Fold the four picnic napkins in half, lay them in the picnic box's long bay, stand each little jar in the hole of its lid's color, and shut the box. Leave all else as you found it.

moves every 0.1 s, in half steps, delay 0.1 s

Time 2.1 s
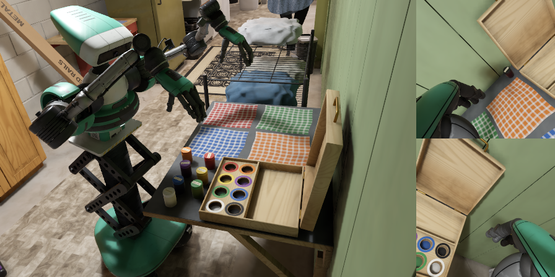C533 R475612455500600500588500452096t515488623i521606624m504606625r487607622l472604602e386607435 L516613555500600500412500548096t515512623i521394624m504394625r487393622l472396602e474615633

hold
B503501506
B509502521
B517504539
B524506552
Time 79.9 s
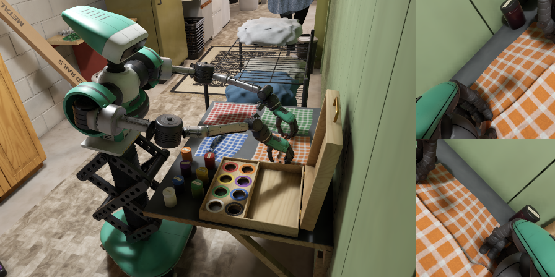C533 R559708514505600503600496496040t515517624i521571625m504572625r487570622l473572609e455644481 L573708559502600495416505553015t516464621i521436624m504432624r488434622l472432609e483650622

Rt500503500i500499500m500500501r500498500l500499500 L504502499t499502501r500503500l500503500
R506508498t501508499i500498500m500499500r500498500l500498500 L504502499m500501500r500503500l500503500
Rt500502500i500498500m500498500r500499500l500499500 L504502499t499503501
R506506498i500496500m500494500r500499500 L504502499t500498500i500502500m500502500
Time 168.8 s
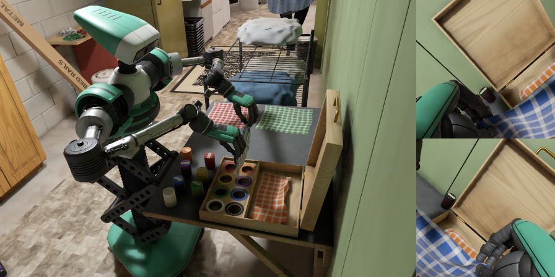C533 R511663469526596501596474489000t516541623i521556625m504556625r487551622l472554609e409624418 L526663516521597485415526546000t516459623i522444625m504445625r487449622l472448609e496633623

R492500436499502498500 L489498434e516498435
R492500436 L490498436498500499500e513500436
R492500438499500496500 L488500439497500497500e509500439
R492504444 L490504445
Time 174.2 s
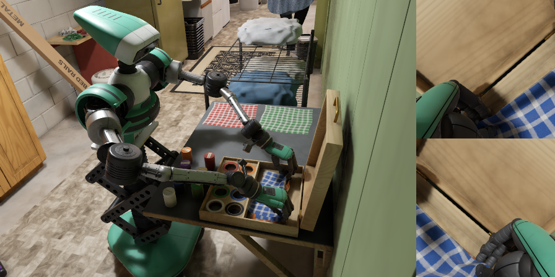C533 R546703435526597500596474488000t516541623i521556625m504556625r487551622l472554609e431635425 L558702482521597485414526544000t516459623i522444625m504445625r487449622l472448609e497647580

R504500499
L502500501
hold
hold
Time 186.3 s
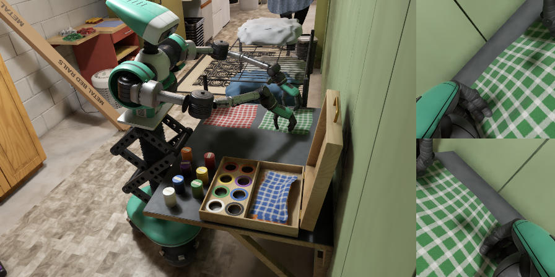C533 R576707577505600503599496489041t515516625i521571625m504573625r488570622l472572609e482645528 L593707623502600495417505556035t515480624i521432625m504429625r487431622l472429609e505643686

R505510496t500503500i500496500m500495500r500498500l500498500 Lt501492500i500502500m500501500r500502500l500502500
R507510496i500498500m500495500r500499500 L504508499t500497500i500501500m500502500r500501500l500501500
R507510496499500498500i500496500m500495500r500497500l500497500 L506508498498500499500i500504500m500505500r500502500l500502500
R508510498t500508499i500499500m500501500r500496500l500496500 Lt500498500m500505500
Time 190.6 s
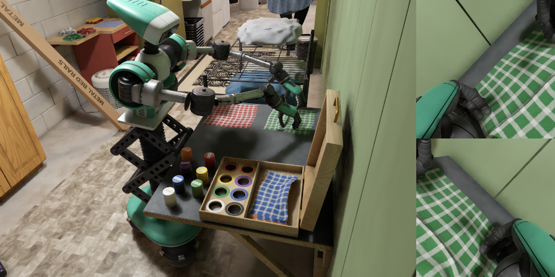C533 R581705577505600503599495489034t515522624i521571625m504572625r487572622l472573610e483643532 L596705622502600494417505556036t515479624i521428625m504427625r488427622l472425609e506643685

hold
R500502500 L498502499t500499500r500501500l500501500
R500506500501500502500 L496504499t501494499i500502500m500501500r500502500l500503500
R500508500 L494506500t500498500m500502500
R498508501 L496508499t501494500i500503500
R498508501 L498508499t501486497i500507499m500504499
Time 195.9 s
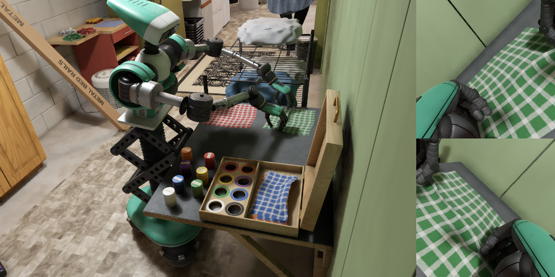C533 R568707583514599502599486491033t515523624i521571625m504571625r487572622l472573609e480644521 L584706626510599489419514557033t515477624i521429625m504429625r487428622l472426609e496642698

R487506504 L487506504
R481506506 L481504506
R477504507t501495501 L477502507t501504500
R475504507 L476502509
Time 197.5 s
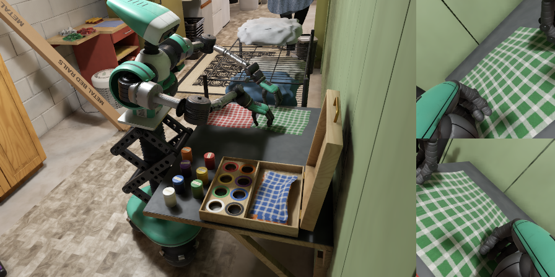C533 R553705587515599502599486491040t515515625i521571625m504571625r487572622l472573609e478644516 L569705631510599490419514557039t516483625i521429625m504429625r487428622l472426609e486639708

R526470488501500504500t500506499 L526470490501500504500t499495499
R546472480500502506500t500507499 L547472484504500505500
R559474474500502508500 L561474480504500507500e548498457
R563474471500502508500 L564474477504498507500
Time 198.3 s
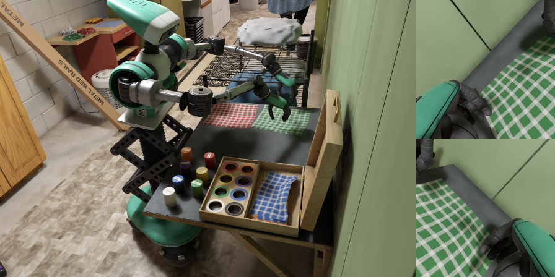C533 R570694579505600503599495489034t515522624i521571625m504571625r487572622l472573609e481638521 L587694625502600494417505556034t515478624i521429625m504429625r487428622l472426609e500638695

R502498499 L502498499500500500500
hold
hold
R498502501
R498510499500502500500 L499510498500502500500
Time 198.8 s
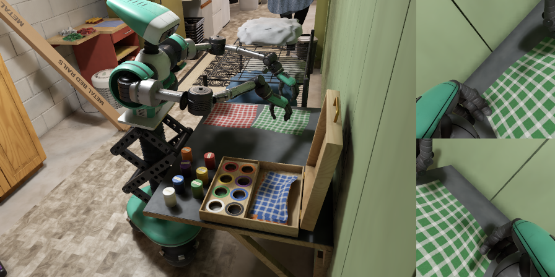C533 R571694579506600503599495489034t515522624i521571625m504571625r487572622l472573609e481637521 L588694625502600495418505556034t515478624i521429625m504429625r487428622l472426609e501638694

R498520499500504500500 L501520498500504500500
R495534497500506500500 L503534495500506500500
R493544498500506500500 L504542493500506500500
R493542498500506500500 L504542493500506500500
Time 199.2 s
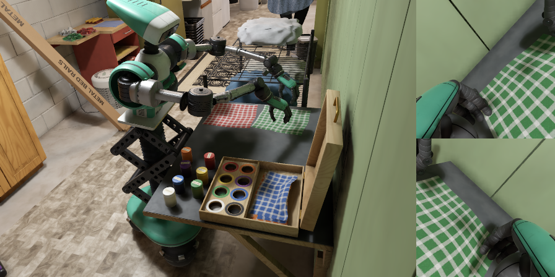C533 R570698579506600503599495487034t515522624i521571625m504571625r487572622l472573609e481639522 L588698624502600494419505558034t515478624i521429625m504429625r487428622l472426609e501640693

R495532497 L503532495
R498520499500502500500 L501520498
R500514500 L498514501
R500514500 L499512502
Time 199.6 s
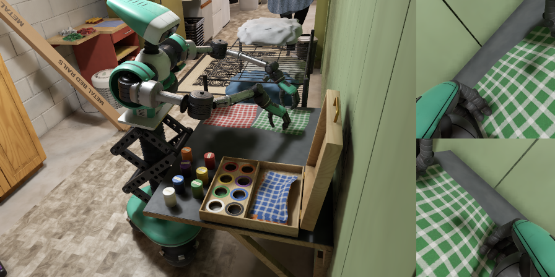C533 R569705578506600502599495484034t515522624i521571625m504571625r487572622l472573609e481642522 L589705623501600494421504561034t515478624i521429625m504429625r487428622l472426609e502643690

R499514498 L501512502
R499510498 L500510500
R500506500 L499506498
hold
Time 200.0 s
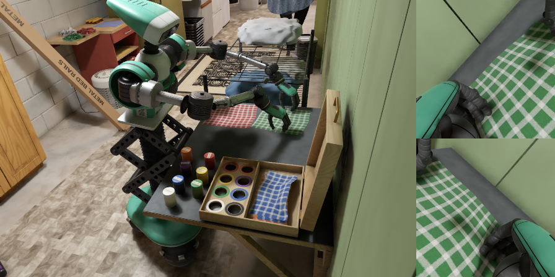C533 R569707578506600502598495484034t515522624i521571625m504571625r487572622l472573609e481643523 L589707623501600494420505560034t515478624i521429625m504429625r487428622l472426609e502644690

R500506500 L500504500
hold
Lt501500501
Rt500501500i500499500m500499500r500499500l500499500 Lt501499501i500501500m500501500r500501500l500501500
Rt500504500r500494500l500495500 L502504499t501497500i500503500r500506500l500506500
R502506499t500501500m500498500r500498500l500498500 Lt501498500i500502500m500502500r500502500l500502500
R504506499t500502500r500496500l500496500 L503506497499502498500t501494499i500502500r500505500l500505500
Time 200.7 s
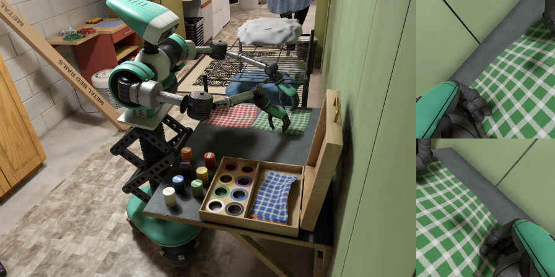C533 R569707578506600503598495483032t515523624i521570625m504570625r487570622l472572609e481644523 L589707623501600494420504560033t515477625i521430625m504429625r487430622l472428609e502644690

Rt501508498i500496499m500498499r500497500l500497500 Lt500497500m500502500r500499500l500499500
R505506496t500501500i501500500m501500500r500500499l500499500 L503506497t500495499i500502500r500504500l500504500
Rt501505499i500499500m500499500r500498500l500498500 L505506496t501489498i500505499m500502499r500504500l500504500
Rt500499501r500501500l500501500 Lt501495500i500501500m500501500r500502500l500502500
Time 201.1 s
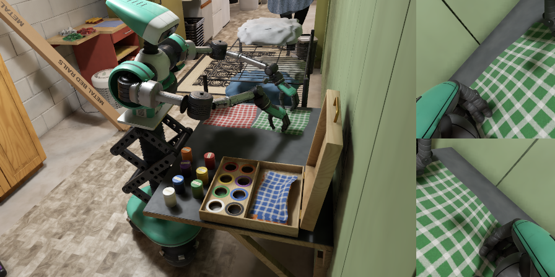C533 R569708578505600503599495484029t515524624i521568625m504568625r487566622l472568609e481644524 L589707623502600494421505561031t515478625i521432625m504431625r487433622l472431609e502644690

R506506498t500502500i500501500m499500500r500498500l500498500 L505506496t501491498i500503499m500502499r500502500l500502500
R508506498t500508499i500498500m500499500 L505504496t500499500i500499500m500499500r500499500l500499500
Rt500506500i500497500m500496500 Lt501493499i500502500m500501500r500503500l500503500
R505506496499500498500t500502500 L506504498t501490498i500504499m500502500r500502500
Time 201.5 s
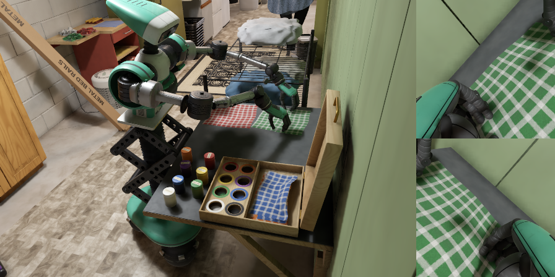C533 R570707578505600503599495484031t515522624i521569625m504568625r487565622l472567609e481644524 L590707623502600494421505561024t515473624i521435625m504433625r487436622l472434609e503644689

R507506496t500501500i500497500m500496500r500498500l500499500 L506504498i500505499
Ri500497500 L506504498t501486496i500507498m500504499r500502500l500502500
R505506496i500497500m500497500r500498500l500498500 Lt500493498i500504499
R505506496t500506499i500501500m501500500r500497500l500496500 L504500499499500498500t500492497i500505499m500503499r500502500l500502500
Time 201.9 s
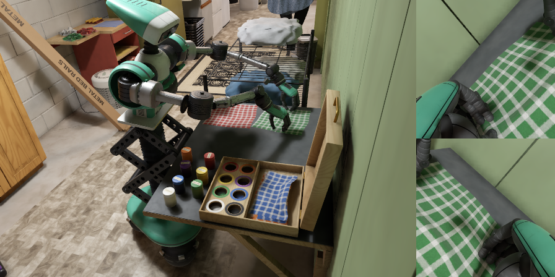C533 R571707578506600503599495484029t516520625i521564625m504563625r487563622l472566609e481644524 L590708622502600494421505561010t516463622i521440624m504435624r487438622l472437609e503644688

Rt500512498i500499499m500499499r500496500 L503500497t500495499m500503500r500502500
Rt499504499i500499500m500499500r500499500l501500500
Rt500507499i500499500m500499500r500498500l501498500 Lt500496499i499503499m500502500r500502500l500502500
Rt500512498i500497500m500498500 Li499504500m500502500r500502500l500502500
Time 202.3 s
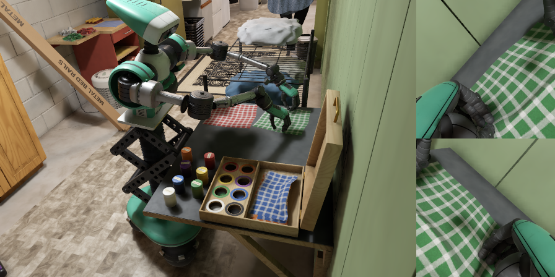C533 R571707578506600503599495484025t516522624i521563625m504562625r487560622l472563609e481644524 L591708622503600494421506561000t516457620i521444623m504439624r487441622l472439609e503645688

Rt501519496i500494498m500496499r500498500 Lt500498500i500503500r500502500l500502500
Rt501519495i500493498l500498500 Lt500499500r500502500l500502500
Rt499500501i500501501m500501500r500503500l500503500 Lt500501501i500501500r500502500l500502500
R502502499i500505502m500501501r500501500l500501500 Lt500503501r500502500l500502500
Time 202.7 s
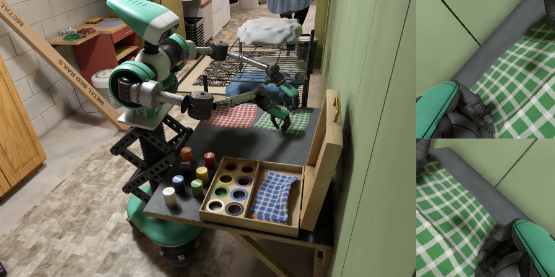C533 R571708578506600502598495484003t516539621i521557623m504558624r487558622l473560609e481644524 L591708622503600494421506561000t516457621i521445624m504441624r487444622l472442609e503645688

R504502499t500499502i500502501m500499501r500497500l500498500 Lt499505502i500499501m500499501
R502504499t501508498i500495499m500496500l500496500 Lt499506502i500498501
Rt501510497i500493498m500496499r500496500l500496500 Lr500501500
Rt500507498i500496499r500497500l500497500 Lt500503501l500501500
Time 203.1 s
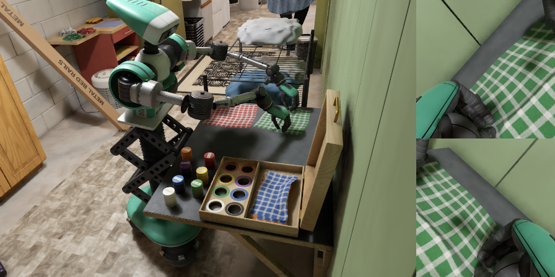C533 R572708577506600502598494484003t516539622i521557624m504558625r487556622l473559609e481644525 L591708622503600494421506561004t515461623i521444625m504440625r487445622l472443609e503645688

Rt498491503i500505502m500505501r500505500l500503500 Lt500503501
R498502501i500506502m500506501r500507500l500506500 L500500500t500503501
R498498501t499491503m500507502r500506500 L500496500e502492499
R500492500t500492502 L500492500501500502500t500503501
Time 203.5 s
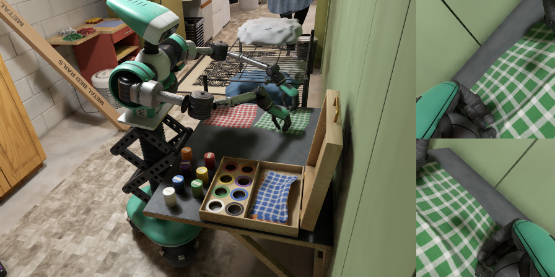C533 R572708577506600502598494484007t515538623i521560625m504560625r487561622l473562609e481644525 L591708622503600494421506561006t515463623i521443625m504440625r487446622l472444609e503644688

R500488500501500502500t500492502 L500486500
R498486501i500502500r500502500l500502500 L500486500i500499500
R498488501501500502500t500499500m500500499 L500488500t500502500i500497500m500499500r500496500l500496500
Rt500498500i500503500m500502500r500504500l500504500 L498492501t500505500i500494500m500496500r500492500l500493500
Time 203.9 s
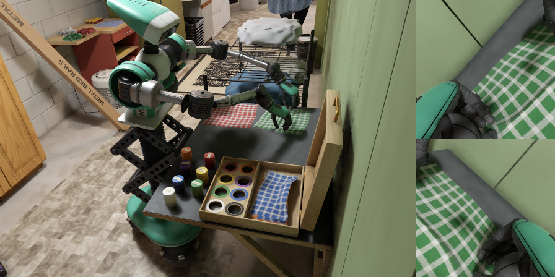C533 R572706578505600502599495484018t515530625i521562625m504564626r487563622l472564609e481643525 L591705622502600494421505561009t515465624i521442625m504440625r487446622l472444609e503643688

R498498501m500502500 Lt500506500i500493500m500495500r500489500l500490500
R498498501t500496500i500504500m500503500r500504500l500504500 Ll500492500
R498498501m500503500l500503500 L501500502t500505500i500494500m500495500r500493500l500492500
Rt500497500i500504500m500503500r500503500l500503500 L499500502t500505500m500496500r500495500l500494500
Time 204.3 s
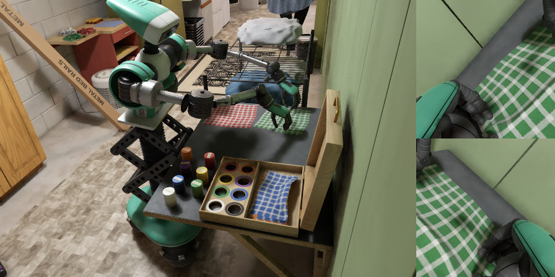C533 R572705578505600503599496484023t515527625i521566625m504566625r487567622l472568609e481642524 L591705622502600494421505561021t515471624i521435625m504435625r487435622l472433609e503643689

R497500503t500497500i500503500m500503500r500503500l500503500 Lt500506500i500495500m500495500r500495500l500494500
hold
hold
hold
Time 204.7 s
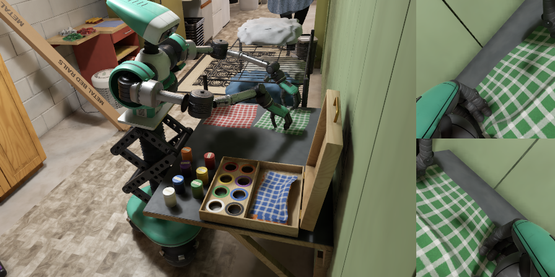C533 R571705578505600503599496484030t515524625i521569625m504569626r487570622l472572609e481642524 L591705623502600494421505561032t515477624i521430625m504430625r487429622l472427609e503643689

hold
Rt500498500i500502500m500502500r500502500l500502500 Lt500502500i500498500m500498500r500498500l500499500
hold
Rr500501500 L498500501
hold
hold
L500498500
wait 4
R498498501
R496496501
hold
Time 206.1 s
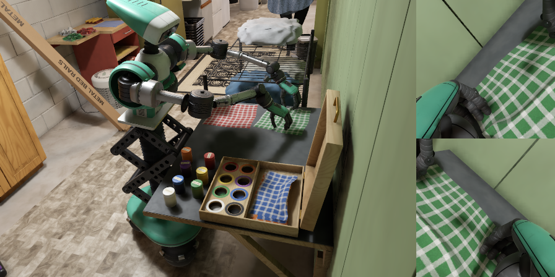C533 R571705578505600503599496484034t515522625i521571625m504571626r487572622l472573609e481642524 L591705623502600494421505561036t515479624i521428625m504428625r487427622l472426609e503643689

hold
hold
R498504501t500499500i500501500m500501500r500501500l500501500 L502504499t500499500r500501500l500501500
R498508501 L504508499t501495500i500502500m500501500
R498510501 L504510499t500499500i500501500
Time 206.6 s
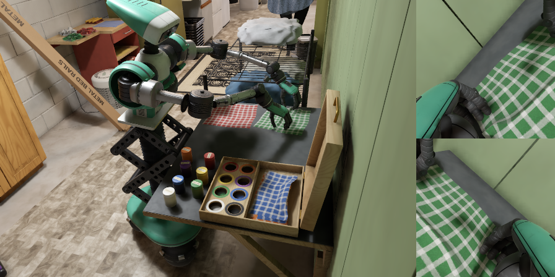C533 R571705578505600503599496484034t515522625i521572625m504572626r487572622l472574609e481642524 L591705623502600494421505561036t515479624i521428625m504428625r487427622l472426609e503643689

R498510501 L502508499t500496500i500502500
R498510501 L500508500t500491498i500505499m500503499
R500508500 L500508500t500501500i500500501m500500501
R500504500 Lt500504501i500499501m500500501
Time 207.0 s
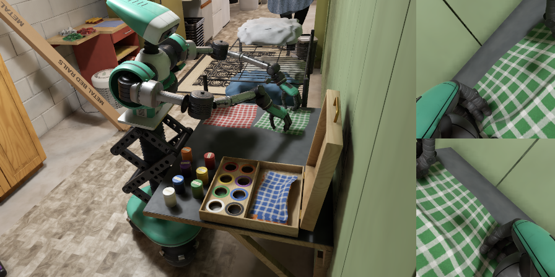C533 R571707578505600503599496484035t515522625i521572625m504572626r487573622l472574609e481643524 L591707622502600494421505561028t515473624i521430625m504429625r487428622l472427609e504644688

hold
Rt501500500 L500502500501500502500t500506502i500499500
Lt500506501
R500504500 Lt500507501
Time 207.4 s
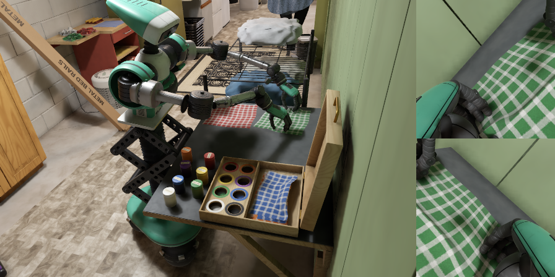C533 R571707578505600503599496484035t514522624i521572626m504572626r487573622l472574609e481643524 L591707622502600494421505561029t515474624i521429626m504429626r487428622l472427609e504644687

Rt501502500i500499500m500499500r500497500l500498500 Lt500506501i500501500m500501500r500502500l500501500
Rt501501500r500499500l500499500
R502504499t501502500i500498500m500498500r500498500l500498500 L500504500t500503501r500503500l500503500
R504504499t501505499i500497499m500498499r500495500l500495500 Lt500501501i500502500m500501500r500501500l500502500
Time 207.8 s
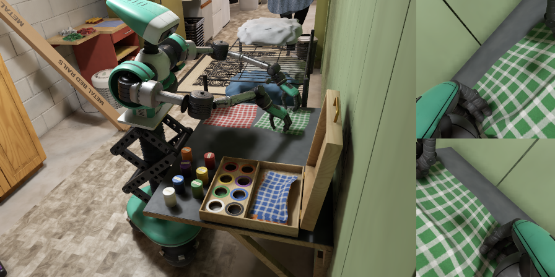C533 R571707578505600503599496484034t515522624i521571625m504572626r487571622l472573609e481643524 L591707622502600494421505561030t515475624i521430626m504430626r487430622l472427609e504644687

R504504499t500502500i500498500m500497500r500498500l500498500 L500504500t500499500i500503500m500503500r500502500l500502500
R506504498t501504500m500499500r500495500l500496500 L502504499t500496499i500504499m500502499r500506500l500506500
Rt501509499i500497500m500498500l500497500 Lt500498500i500502500m500503500r500502500l500502500
R505504496t501505500i500498500m500498500r501500500l501500500 L504504499t500495499i500502499m500501499r500505500l501505500
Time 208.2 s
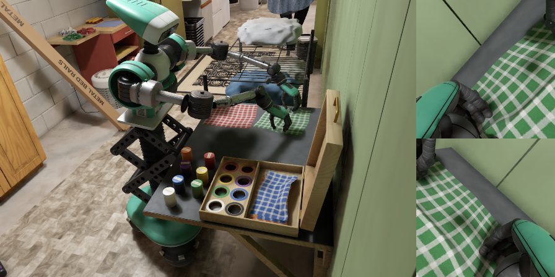C533 R571707578504600503599496484033t514521625i521569625m504569625r487567622l472569609e481643525 L591707622501600495421504561026t515474624i521433625m504432625r487434622l472432609e504644687

R505504496t501507499i500497500r500497500l500497500 Lt500498500i500501500m500502500r500499500l501500500
R507504496499500498500t501500500m500498500r500501500l500501500 L504504499t500496499i500502500m500501500r500504500l500503500
Rt500506499r500496500l500496500 L504504499499500498500t501491498i500503500m500502500l500503500
R505504496t501511498i500496499m500498499 L506504498t500498500i500499500m500499500r500501500l500501500
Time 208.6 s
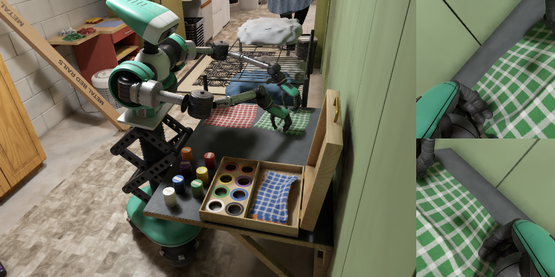C533 R572707578505600503599495484028t515523625i521566625m504567625r487565622l472567610e481643525 L592707622501600495421504561024t515473624i521435625m504434625r487437622l472435609e504644687

R505504496t500502500i500499500m500499500r500498500l500498500 Lt500494499i500501500m500501500r500502500l500502500
R506504498t500504499i500497500m500498500r500497500l500497500 L503502497t499502500i500501500m500502500r500499500l500498500
R506502498t500501501i500500501r500500499l500500499 L504504499t500497500m500501500r500502500l500502500
R506502498t500502500m500501500r500498500l500498500 L504502499t501491498i500504499m500502499r500502500
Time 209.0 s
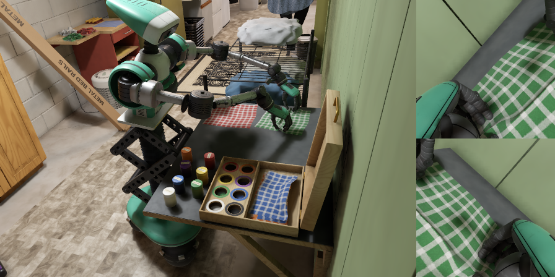C533 R572708578505600503599495484022t515527624i521563625m504565625r488562622l472564609e482643526 L592707622502600495421505561021t515472624i521437625m504436625r487438622l472436609e504644686

R505504496t500509498i500497499m500499499r500498500l500498500 Lt500496500i500501500m500502500r500500499l500500499
Rt500503499i500498499m500500501r500501500l500500501 Lt500495499i500502500r500503500l500502500
Rt500509498i500496499m500498500r500498500l500498500 Lt499502501i500499501r500498500l500498500
R502502499499500498500t501513497i500494499m500497500r500498500 L502502499t500499500i500501500r500502500l500503500
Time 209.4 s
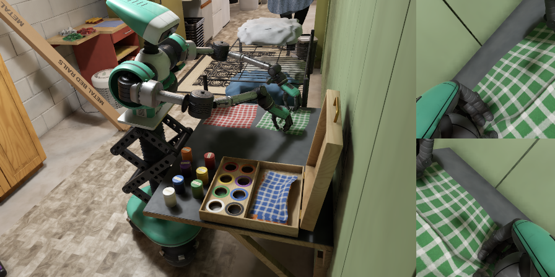C533 R573708578505600503599496484018t515529624i521561625m504564625r488561621l472563610e482643526 L593708621502600494421505561014t516467623i521439625m504438625r487440622l472438609e505644686

Rt501517495i500492498m500496498 Lt500492498i500504499m500502499r500502500l500503500
Rt500497501i500502501m500500501r500502500l500502500 Lt499501501i501500500m500501500r500498500l500498500
Rt499497501i500501500m500499500r500498500l500497500 Li500499500r500497500
Rt500500501i500499500m500498500r500497500 Lt499506502m500499501
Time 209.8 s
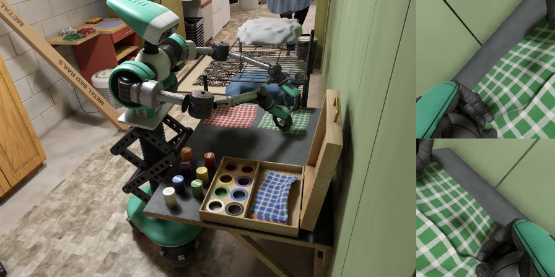C533 R573708578506600502599495484007t516538622i521558624m504561625r488560622l472562609e482644526 L593708621502600494421505561010t516464623i521440625m504439625r487440622l472438609e505644686

Lt499506501l500499500
Rt500502500i500499500 Lt499506501
R500500500t500499500r500498500l501498500 Lt499506501
Rt499498501 Lt499506501
Rt500499500m500499500 Lt499500501i500502501m500504500r500504500l500503500
Rt500502500i500498500 Lt500497501i500503501m500505500r500505500l500505500
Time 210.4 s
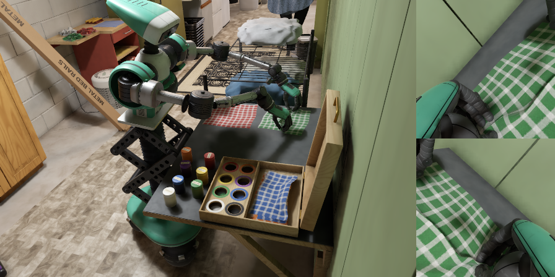C533 R573708578506600502599495484004t516538623i521556624m504560625r488555622l473557609e482644526 L593707621502600494421505561013t515467624i521439625m504438625r487438622l472435609e505644686

Rt500503499m500498500 Li500505500m500506500r500505500
R500500500501500502500 Lt500495500i500507500m500506500r500505500l500505500
Rt500503499i500498499m500498500r500499500l500499500 Lt500494500i500506500m500506500r500505500l500505500
Ri500497499 L502504499501500502500t500493499i500507499m500506499r500505500l500505500
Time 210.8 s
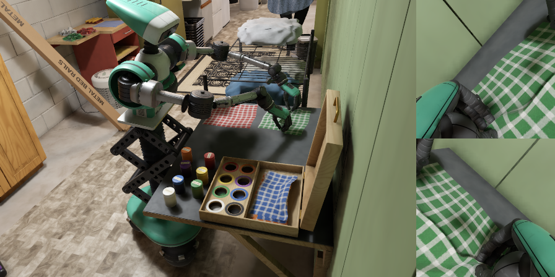C533 R573708578505600503599495484002t516540622i521556625m504559625r488555622l473556609e482644526 L593707621502600494421505561005t515464625i521443626m504445626r487444622l472441609e505644686

R500502500499500502500 Lt500492499i500508498m500506499r500506500l500505500
Rr500499500 Lt500496499m500503500r500506500l500505500
R502502499501500502500 L502504499t500491497i500505498m500500499l500506500
Lt500486496i499508498m500501499
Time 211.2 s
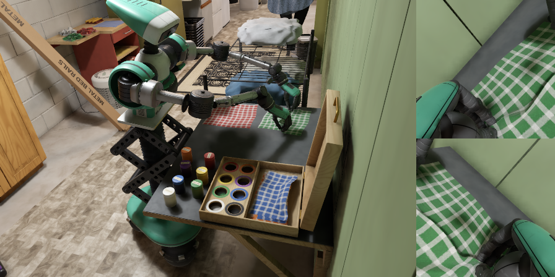C533 R573708578504600502599496484002t516540622i521555624m504558625r488554622l473555609e482643526 L593707621501600495421504561000t515462626i521447626m504451625r487451622l472447609e505644685

R500502500501502502500
L502504499502500501500
R500502500501500502500
R502502499
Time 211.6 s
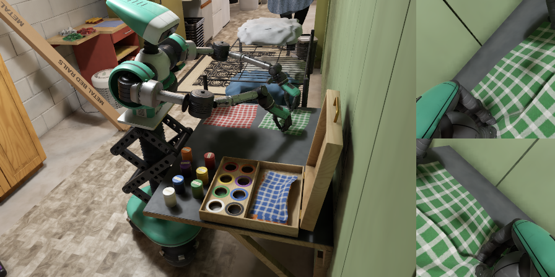C533 R573708578503600503599497483001t516540622i521555624m504558625r488553622l473555609e482643527 L593707621501600495421504561000t515460625i521447626m504450625r487453622l472452609e505644685

R502502499501500502500
R500502500501500502500
R500502500501500502500
hold
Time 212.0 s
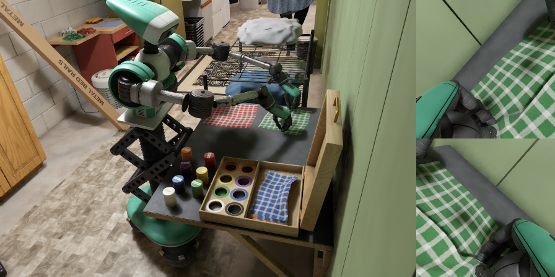C533 R573708578502600503599498484001t516540622i521555624m504558625r488553622l473555609e482643527 L593707621501600496421503561000t515460625i521447626m504450625r487453622l472452609e505644685

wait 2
Rt500504499 L502504499t501487496i499508497m500503499
R500500500m500498499 L502502499t501486495i499509497
R500498500i499497499l500499500 L502500501
R502496499t500504499 L501498502
R502494499r500499500 L500496500
